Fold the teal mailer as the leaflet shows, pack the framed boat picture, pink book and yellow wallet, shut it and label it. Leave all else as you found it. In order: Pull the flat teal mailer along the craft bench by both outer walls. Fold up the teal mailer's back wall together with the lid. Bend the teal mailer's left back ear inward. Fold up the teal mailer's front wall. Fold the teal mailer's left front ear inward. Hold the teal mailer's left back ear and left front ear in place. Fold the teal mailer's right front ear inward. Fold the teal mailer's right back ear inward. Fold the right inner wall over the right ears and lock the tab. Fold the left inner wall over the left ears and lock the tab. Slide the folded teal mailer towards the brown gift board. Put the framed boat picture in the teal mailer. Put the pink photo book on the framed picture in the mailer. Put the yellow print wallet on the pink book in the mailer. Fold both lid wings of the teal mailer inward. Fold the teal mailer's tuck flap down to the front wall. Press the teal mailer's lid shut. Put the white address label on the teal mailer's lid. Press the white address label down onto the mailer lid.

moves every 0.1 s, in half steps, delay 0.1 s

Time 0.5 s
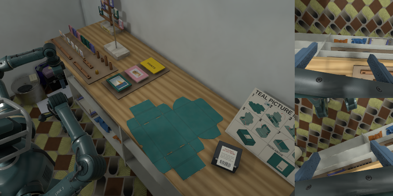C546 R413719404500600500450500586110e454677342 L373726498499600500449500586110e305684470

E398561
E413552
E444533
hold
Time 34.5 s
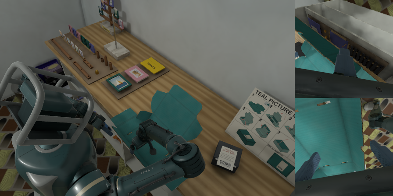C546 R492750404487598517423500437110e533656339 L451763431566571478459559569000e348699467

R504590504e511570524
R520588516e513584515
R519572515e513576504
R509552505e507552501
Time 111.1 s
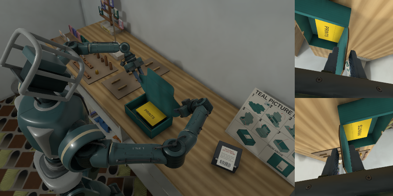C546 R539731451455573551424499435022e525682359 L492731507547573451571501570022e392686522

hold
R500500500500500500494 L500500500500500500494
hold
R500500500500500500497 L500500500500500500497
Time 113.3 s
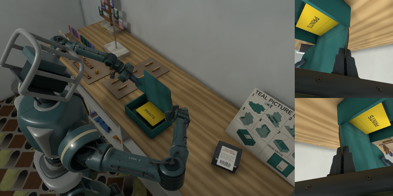C546 R533732448497569573401509487002e522675337 L487732502572568489524491597002e376679524

R486504498504534501500e497486494 L499504489498468496500e503536500
R484504499503534503500e500510494 L501504490498466496500
R485504502504536504500e503534500 L501502490497464497500
R486504503504538504500e506544500 L502502491497462497500
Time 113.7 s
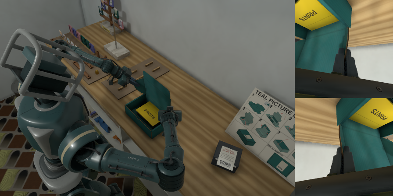C546 R531732447516566574401510513002e521672335 L487732499575565506499491600002e376685524

R485506505504546504500e509544522 L505504488496454496500
R483508506506556505500 L505504486494444495500
R482508508509564505500 L505504483494438492500
R483510509512566505500 L508506483494436489500
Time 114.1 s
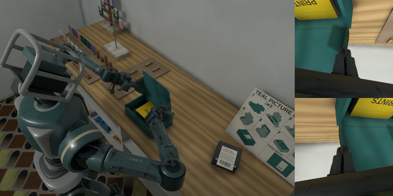C546 R527732448541562567413506548002e523681339 L487732496572562531464495593002e384691523

R482514508514562502500 L503510481499442483500
R480518504520554496500e504540588 L498514482503450479500e572542466
R480528492528536482500e498550561 L489524482516468468500e545546468
R478538483534516466500e491566530 L479534481529486459500e520550475
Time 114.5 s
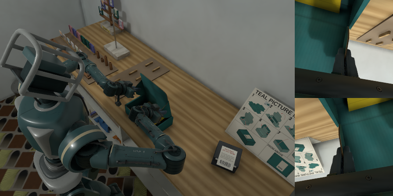C546 R523733450568551552440498580002e525688357 L487734492563551559431502572002e402700516

R479546475536500455500e486574509 L474540481539500457500e502554480
R483548477533494452500e485570505 L475542486542508460500e496548483
R491536483521494465500 L483530492529508475500e497530489
R497518492 L491512498511502491500
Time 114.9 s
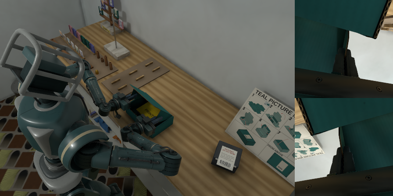C546 R518741445577511563437497578002e523702361 L482741488575511566434503575003e404710512

hold
hold
L500500500499500501528
hold
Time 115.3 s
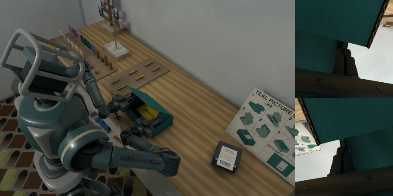C546 R518741445577508563437497577002e522704361 L482742487575508566434502575004e404712511

hold
hold
hold
hold
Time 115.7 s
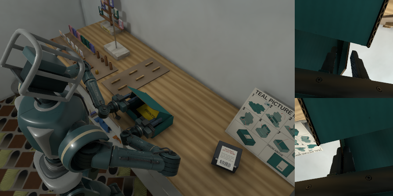C546 R518742445577508563437497577002e522704361 L482742487575509566434502575030e403712512

L499500499
L477498481495500506500
L451496458488500513526e494506500
L439494466490506523500e479490514
L446494494496516531500e456462533
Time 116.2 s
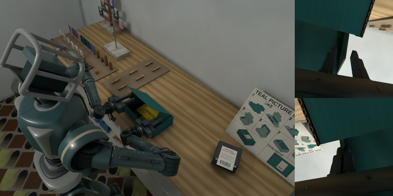C546 R518742445577508563437497577002e522704361 L475741482574518565434502575035e403712512

L458496537505528542500e416424553
L468496568509536549500e385392557
L483480569511542553500
L501462550512544555500
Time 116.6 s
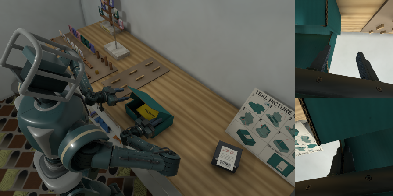C546 R518742445577508563437497577002e522704361 L467740491577540550454481587056e387698521

L520442526512544552500
L530430511511542550500
L531424504511542550500e506380484
L530424503511540550500e522388476
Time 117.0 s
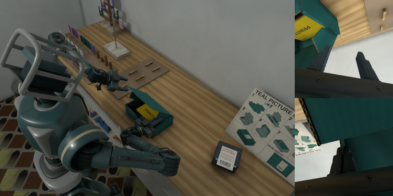C546 R518742445577508563437498578002e522705361 L471727496570565530494463593056e375674523

L530424503512540549500e533420476
L533422500512542552500e550440475
L536430484511542550500e571446470
L546444458509538546500e593450460
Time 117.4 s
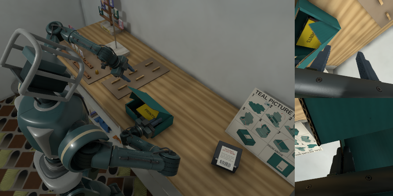C546 R518742445577508563437498578002e522705361 L478711497550585519535460585056e381655519

L555464431509532538500e611460450
L564480409507528534500e620470437
L568490399507524531500e623480425
L566496398507522528500e618492418
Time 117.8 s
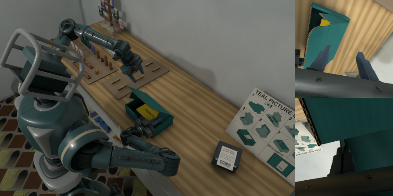C546 R518742445577508563437498578002e522705361 L490704482528595515563470571056e403646508

L544514416505518521500e586504435
L510546444e543514471
L484564470e511516499
L473560476
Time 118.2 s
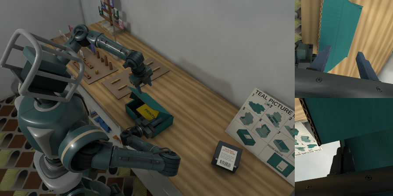C546 R518742445577508563437498577002e522705361 L496709466518597516573476564056e422646495

L477554481500500500500
L485560486
L497566497496500504500
L509568508492500509500
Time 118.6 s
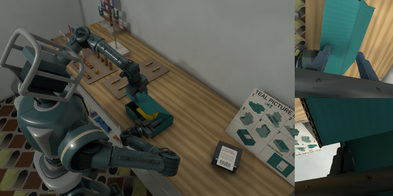C546 R518742445577508563437498578002e522705361 L492720463518597515574477564057e422650497

L512552514492500509500
L506528508496500504500
L502510504e501500499
hold
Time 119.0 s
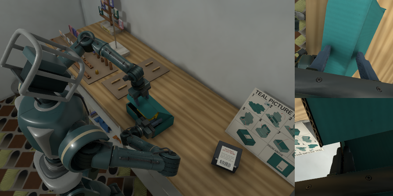C546 R518742445578508562438498578002e522705361 L493728464512599510575484564056e425656498

hold
hold
R500500500500500503528
hold
hold
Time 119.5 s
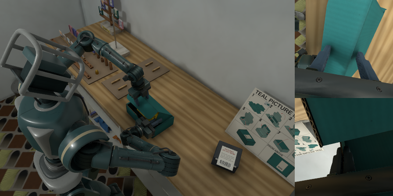C546 R518742445578508562438498578006e522705361 L493728464512599510575484565057e425656498

hold
hold
hold
R485498487
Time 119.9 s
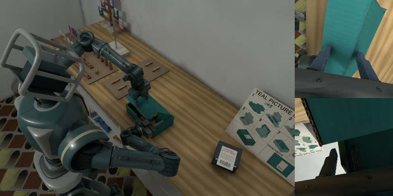C546 R518742445578509562438497578030e522705361 L493729464512599510575484565057e425656498

R457496466e492522485
R450490448499504504500e490530472
R465480444498510511500
R504466442497524524500
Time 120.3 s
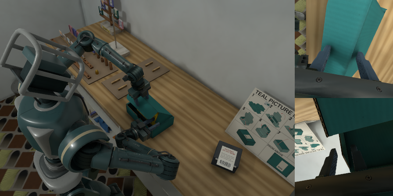C546 R511741438578510562438497579030e521708358 L493729464512599510575484565057e425656498

R551450441493538540500
R576448447486540544470e510440447
R576454461479530538500
R571472484469510525500
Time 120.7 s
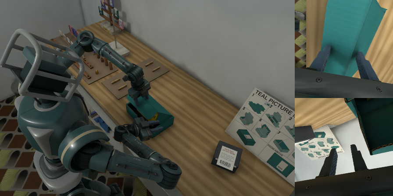C546 R519732426585534542460489591030e522702348 L493729464512599510575484564057e425656498

R568490508458488513500
R568506530450470501500
R564516542444456493500
R564522548440450489500e506470508
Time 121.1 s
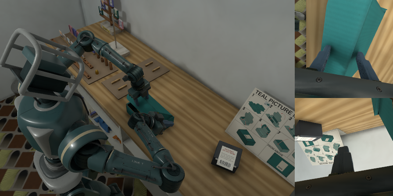C546 R534729427579553532456511589000e523692342 L493729464512599510575484564057e425656498

R563524550439446487500e507468522
R563522550440446489500
R563522547440446489500
R563524547440446489500
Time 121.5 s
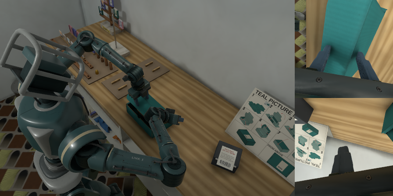C546 R547733437570562535431548554000e524686345 L493729464512599510575484564057e425656498

R563524547439446487500
R560522547440448489500
R557522547443448491500
R538524548449450499500e497478571
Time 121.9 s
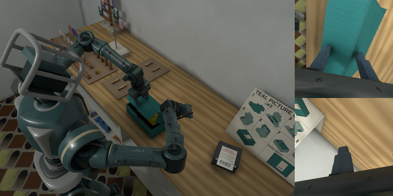C546 R560738447563572531425566499000e525681356 L493729464512599510575484564057e425656498

R508528551459454512500
R470530557473460530500
R432534560487466547500
R402532562496472561500
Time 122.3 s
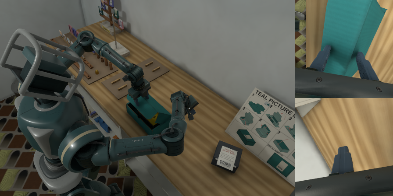C546 R563744458545585527427553456000e524679371 L493729464512599510575484564057e425656498

R384532565500476568500
R380530563502478569500
R382530558500480565500e473548565
R403528544501486550500e475540551
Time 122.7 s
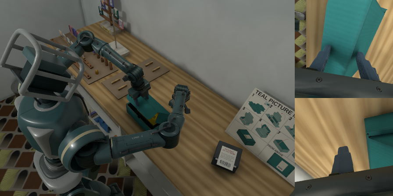C546 R540750471497596529421515441000e521687383 L493729464512599510575484564057e425656498

R429530524501492525500e487524523
R459526509
R483512501
R497502500
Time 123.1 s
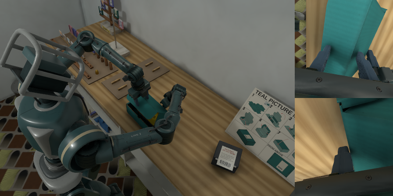C546 R524756477473592528424497436000e518693390 L493729464512599510575484564057e425656498

hold
hold
L509520508508502491500
L513540512514502485500
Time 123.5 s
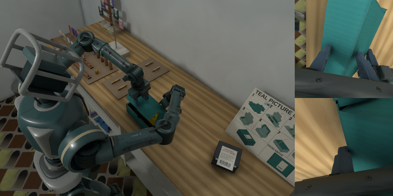C546 R524756477473592529423498436000e518693390 L493729464513599511575483564057e425656498

L515550514511502488500
L513550512
L509550508503500497500
L503550506505500494500e510514495
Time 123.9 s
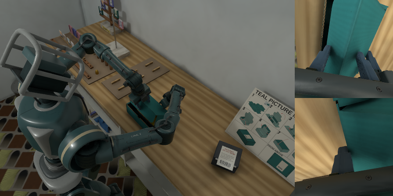C546 R524756477473592529423498436000e518693390 L495738465519597516575475562057e427659498

L499550501511500488497
L494546497512500484508
L494530497508500488500
hold
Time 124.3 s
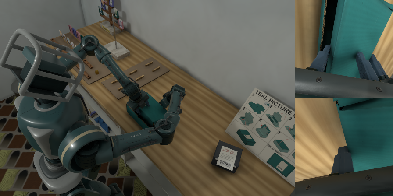C546 R524756477473592529423498436000e518693390 L495747465528593523572464559057e429661496

L500506503
hold
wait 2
L491502495491500513528
L481500488480500525500
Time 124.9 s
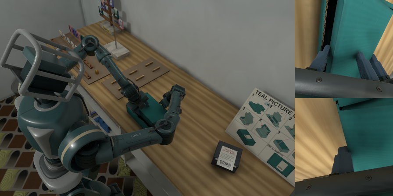C546 R524756477473592529423498436000e518693390 L494747465528593523572464559058e429661496

L475496483474498531500
L475496483476498529500
R503494500 L478510483476500529500
R508484497500500500530 L482526484476500527500e509536502
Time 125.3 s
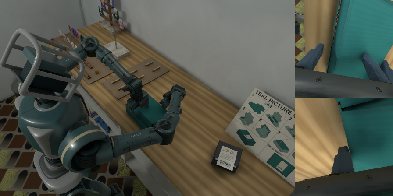C546 R524756477473592528423497436000e518693390 L490747461508599507576489563086e428664498

R529456486501500499500 L490534491484500518500
R548430471504500496500 L496530496492500509500
R555426440509500487500 L496506499
R552442417515498481500 L499484499
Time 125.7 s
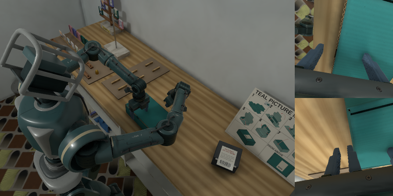C546 R531746473476592530423501436021e520689386 L488752460498600498577503564086e430670498

R533468438511498485500e519498417 L500480500
R510488477e503526470
Re496542499
Re493546505
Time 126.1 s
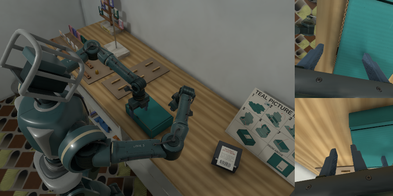C546 R537740462483592536424511436030e524688370 L488749459497600497577504564085e429669499

Re490550508
R501502499e489548509
Re488548510
Re486546512
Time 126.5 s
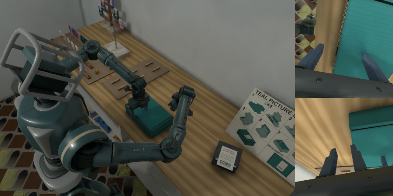C546 R537740462483592536424511435030e523698372 L488749460497600497577504564085e429669499

Re484546515
Re481544518
Re480542519
Re477542522
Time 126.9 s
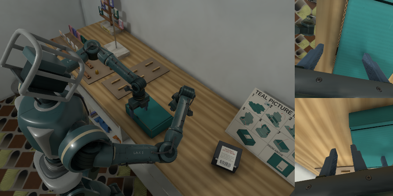C546 R537740462483592536424511435030e519708375 L488749460497600497577504564085e429669499

Re474540525
R513488477505500494500 L501486514499500499460
R534468433512500484500 L503464538497500494460
R551452400517498475500 L506452571494500492460
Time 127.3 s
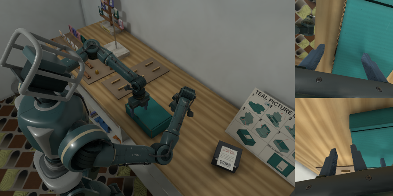C546 R539738459485591538425515436030e515715377 L488747462498600497577504564077e428669499

R552446393519498474500 L509460600490500488460
R555452396519498474500 L511470618489500485460e436502550
R555466396520496475500 L509478617489500485460e440508542
R555482393523496472500e474512387 L507482585491500489460e459508527
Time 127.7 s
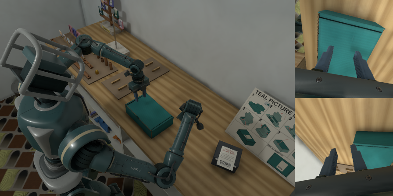C546 R550728437502586551431538439030e517716354 L490740483507599490577501564041e417668509

R556498394523498469500e459514384 L502492540496500496464
R555516396523498469500e447512383 L500498508
R555530398524498468500e436512390
R554540400525498466500e428520407
